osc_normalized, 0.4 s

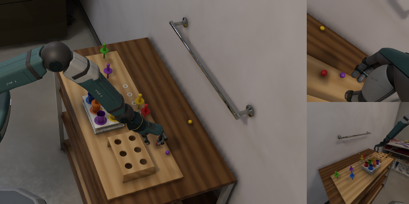R 715 32 912, 10 0 -100, 100 2 10, 28, tips 15 26 124, 23 69 125, 6 69 125. Base. Camera 488 -1052 2302, 13 68 -72, 99 -7 10

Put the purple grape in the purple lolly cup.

[0.375, 0.052, -0.221, 0.000, 0.134, 0.027, 0.38, 0.000, 0.000, 0.000, 0.000, 0.000, 0.000, 0.000, 0.000, 0.000, 0.000, 0.000, 0.000]
